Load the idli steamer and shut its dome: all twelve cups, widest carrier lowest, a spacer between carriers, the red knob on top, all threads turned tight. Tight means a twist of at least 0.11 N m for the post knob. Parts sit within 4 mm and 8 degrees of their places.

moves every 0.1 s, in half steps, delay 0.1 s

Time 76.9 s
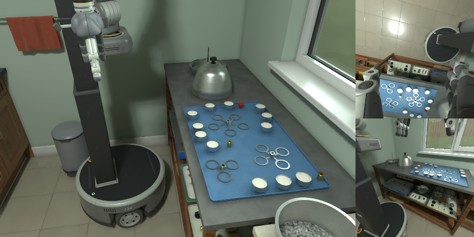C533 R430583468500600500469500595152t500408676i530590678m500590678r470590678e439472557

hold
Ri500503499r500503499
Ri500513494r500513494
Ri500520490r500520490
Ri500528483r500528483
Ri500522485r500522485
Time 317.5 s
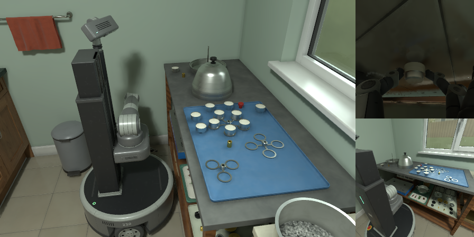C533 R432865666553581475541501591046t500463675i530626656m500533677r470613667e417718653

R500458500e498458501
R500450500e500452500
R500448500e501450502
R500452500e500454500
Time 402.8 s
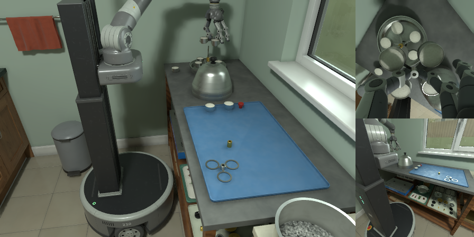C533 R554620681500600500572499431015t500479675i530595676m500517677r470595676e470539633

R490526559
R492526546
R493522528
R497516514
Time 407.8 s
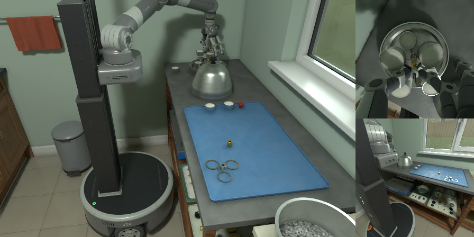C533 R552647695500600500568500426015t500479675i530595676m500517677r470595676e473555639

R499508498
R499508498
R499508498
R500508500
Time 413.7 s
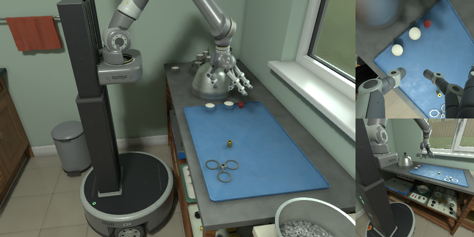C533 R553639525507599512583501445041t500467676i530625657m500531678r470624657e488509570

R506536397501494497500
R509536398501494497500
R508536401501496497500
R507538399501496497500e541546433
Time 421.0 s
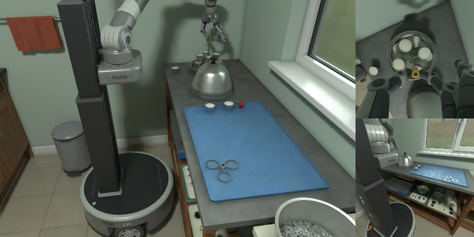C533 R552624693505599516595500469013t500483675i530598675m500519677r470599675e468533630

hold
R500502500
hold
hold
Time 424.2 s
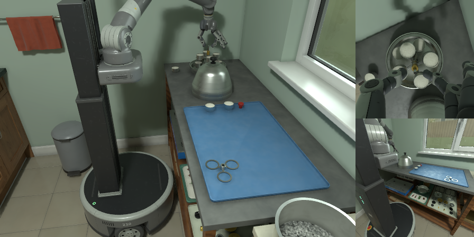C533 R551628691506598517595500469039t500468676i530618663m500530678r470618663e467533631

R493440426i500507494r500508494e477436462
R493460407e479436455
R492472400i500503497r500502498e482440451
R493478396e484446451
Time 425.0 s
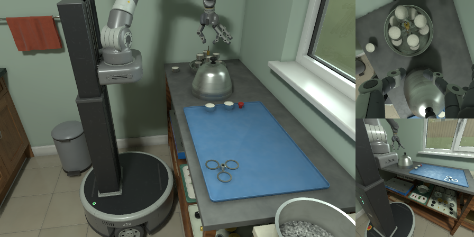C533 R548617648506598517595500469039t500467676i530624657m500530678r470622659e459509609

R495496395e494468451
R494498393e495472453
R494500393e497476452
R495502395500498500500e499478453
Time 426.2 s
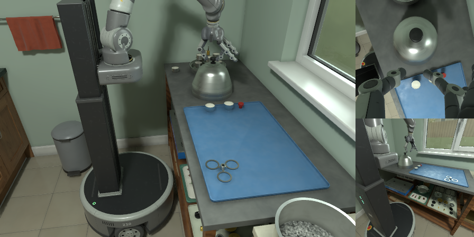C533 R545621578504597522598500481039t500467676i530624657m500530678r470622659e462496578

R497518396503490501500
R497518396503488501500
R499520396502488499500
R499522396504488499500
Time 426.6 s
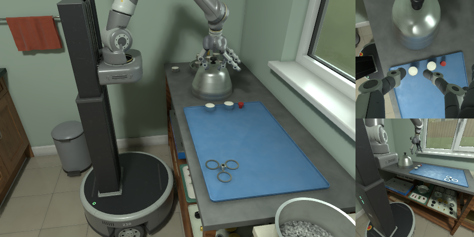C533 R545625558503597524599500489039t500467676i530624657m500530678r470622659e470499573

R498522398504490499500
R498524398503490501500
R500524397503488501500e555530464
R500526397504488499500e555532458
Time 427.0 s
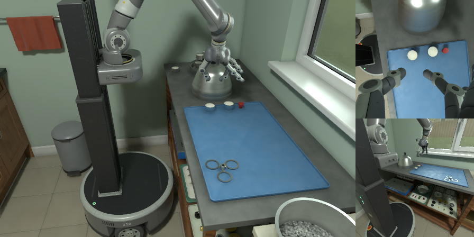C533 R545631533500596528600500499039t500467676i530624657m500530678r470622659e482504565

R500526397504488499500
R499528396502490499500
R500530397503490501500
R499530400503490501500
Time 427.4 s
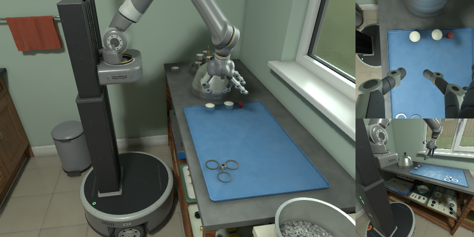C533 R545637510497595531600501508039t500467676i530624657m500530678r470622659e493513552

R499530400502490499500
R499530400502490499500e535550435
R501530399502492499500e533554434
R501532401502492499500e526556428
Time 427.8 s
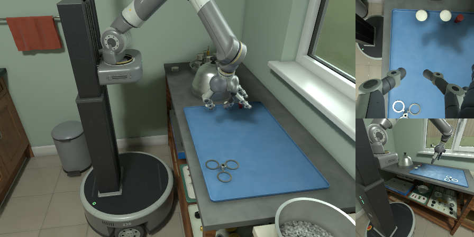C533 R545643491495594532599500515039t500467676i530624657m500530678r470622659e501524537

R501532399502492499500e521560426
R499532400502492499500
R499534402
R501534401500498500500
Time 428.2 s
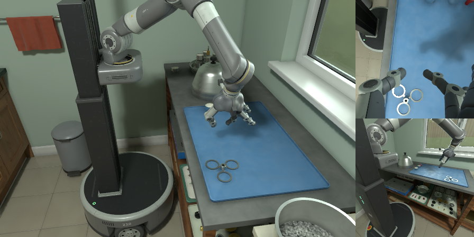C533 R545650469493594534598500520039t500467676i530624657m500530678r470622659e505538519

R501534399
R499536402
R499534413
R500530425
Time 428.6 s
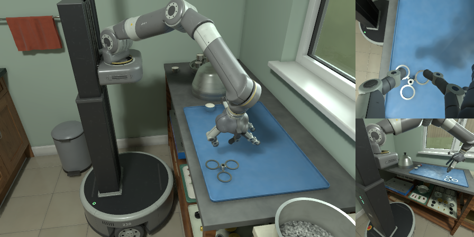C533 R545659445492594534598501521039t500467676i530624657m500530678r470622659e503556502

R499526453
R500524478
R502514495
hold
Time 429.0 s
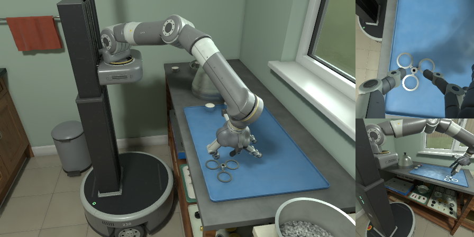C533 R545663441492594534598500521039t500467676i530624657m500530678r470622659e502564496

hold
hold
R500520500t500505500m500495500r500502498
R500542500e507528502
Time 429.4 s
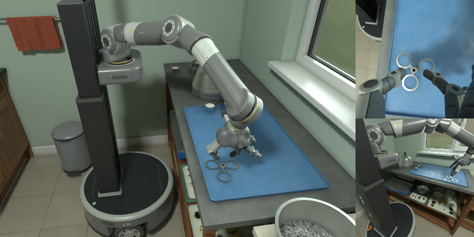C533 R545664441493594534598500520038t500468676i530624657m500529678r470622659e502565496

R500550500t500505500m500495500
R501542502t500505500m500495500r500503497
R500530500t500505500m500495500
R500522500t500505500m500495500
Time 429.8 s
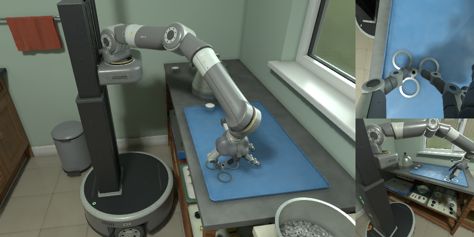C533 R545674441492594534598500520024t500475676i530624657m500522678r470621660e503571495

R500512500t500505500m500495500
Rt500499500m500495500
Rt500499500m500495500
Rt500503499i500499501m500496498r500503497
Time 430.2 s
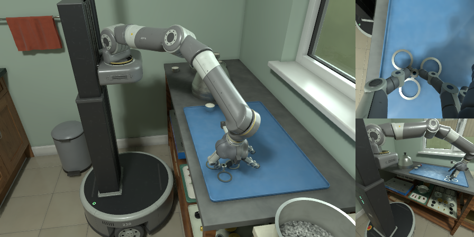C533 R545675441493594534598500520019t500476676i530624657m500518678r470621660e503572495

Rt500509497i500496504m500491496r500500499
Rt500513496i500493506m500486494r500496503
Rt500512496i500492506m500485494r500494505
Rt500512496i500492506r500495504
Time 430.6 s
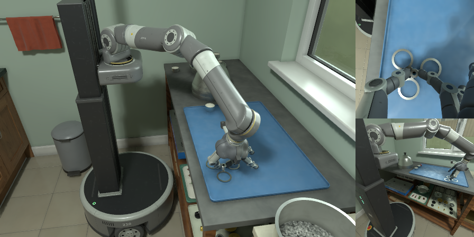C533 R545675441493594534598500520015t500479675i530618662m500517677r470614666e503572495

R501496502i500492506m500484494r500496503
R500480506i500492505
R500458513i500492505r500497502
R501438532i500492505
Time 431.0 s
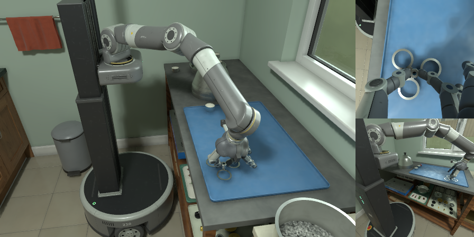C533 R545671442493594534598500520015t500479675i530608669m500517678r470610669e503568497

R503430554i500492505r500498501
R504432573i500492505
R504436584i500492504r500498501
R502444591r500496502e507420576
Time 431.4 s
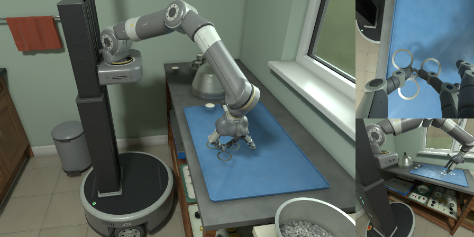C533 R546656457493594533598500520015t500479675i530599674m500517678r470607671e505548510

R504450595e504428578
R502454597i500497501r500496502e498432574
R502456597i500498501r500495502
R503460599
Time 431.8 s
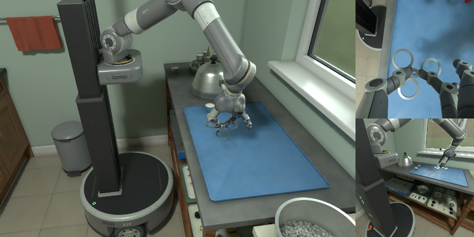C533 R546646478493594533598500520015t500479675i530595676m500517678r470602673e504532527

R503462599r500495502
R504462601r500495502
R504464601e476454567
R504466601e475458565
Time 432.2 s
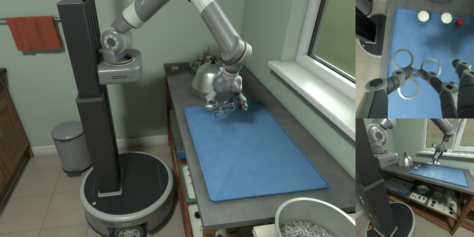C533 R547637503493594533598500520015t500479675i530594676m500517678r470595676e499520542

R502468602e469460561
R501468600e465462556
R501470600e464464552
R504470601e463466548
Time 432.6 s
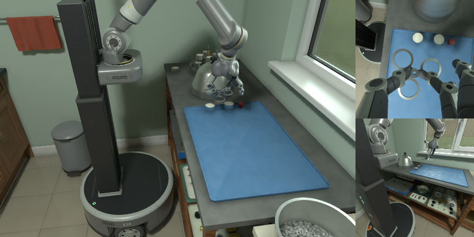C533 R547631523493594533598500520015t500479675i530594676m500517678r470595676e491511555

R502472602500496500500e463470544
R502472602e462474542
R502472602503496501500e465478539
R502474602503494501500
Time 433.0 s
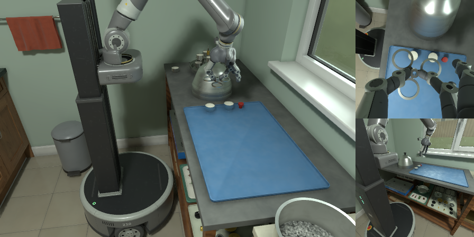C533 R547624548492594533597500523015t500479675i530594676m500517678r470595676e482505564

R505476603500494500500
R503478604500494500500
R503478604502494499500
R503480604502494499500
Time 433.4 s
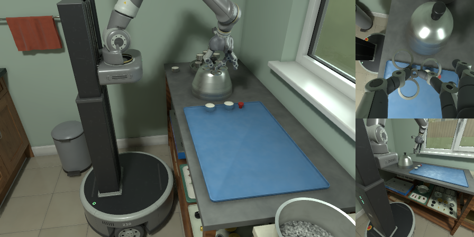C533 R548620568491594533596500527015t500479675i530594676m500517678r470595676e475501571

R503482604501494502500
R503482606501492502500
R503484606502492499500e487500533
R503486604502494499500
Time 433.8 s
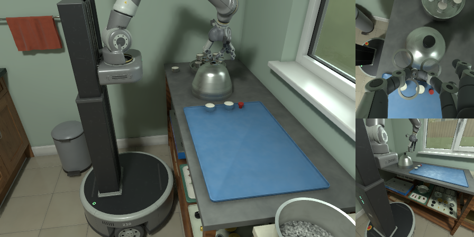C533 R548617591488594532595501532015t500479675i530594676m500517678r470595676e472501577

R503488604502494499500
R505490605502494499500
R505492605500494500500
R503494606500494500500
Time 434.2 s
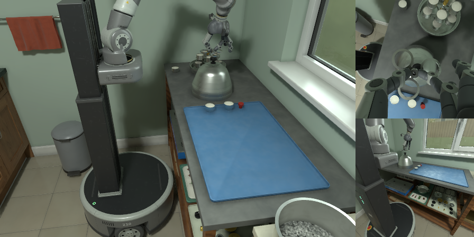C533 R549614615487594532593501537015t500479675i530594676m500517678r470595676e471502584

R503496606502494499500
R503500604502494499500e506520545
R503502606502494499500
R504504607501494497500
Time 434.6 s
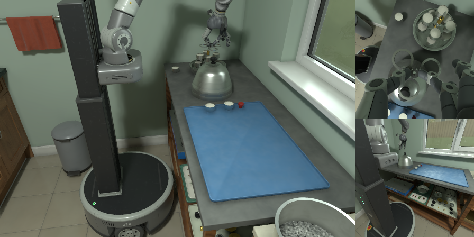C533 R549614638485594531591501541015t500479675i530594676m500517678r470595676e473507594

R505506605501496497500
R506510602502496499500
R505512605502496499500
R507516604
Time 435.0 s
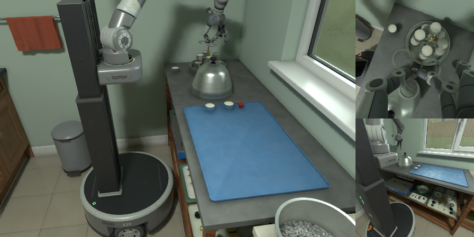C533 R550617665484594530590500545015t500479675i530594676m500517678r470595676e477515604

R506520602502498499500e516552554
R508526600
R506530596
R505530581
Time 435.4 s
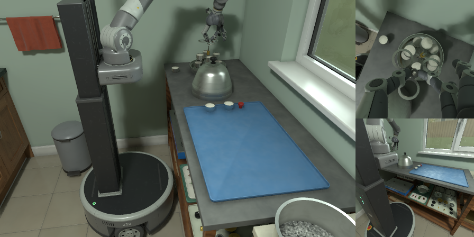C533 R551623686484594530589501546015t500479675i530594676m500517678r470595676e481527616

R505528564
R505524541
R504520522
R503510507
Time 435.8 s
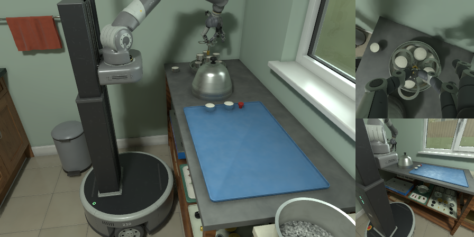C533 R552628694484594531589500545015t500479675i530594676m500517678r470595676e484536621

hold
hold
hold
hold
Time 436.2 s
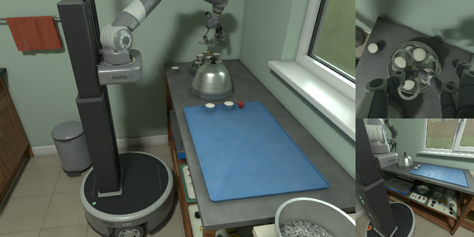C533 R552628695484594531589500545015t500479675i530594676m500517678r470595676e484536621

R499504498500498500500
R499510498500496500500
R499514498500496500500
R500516500500496500500
R500516500500494500500
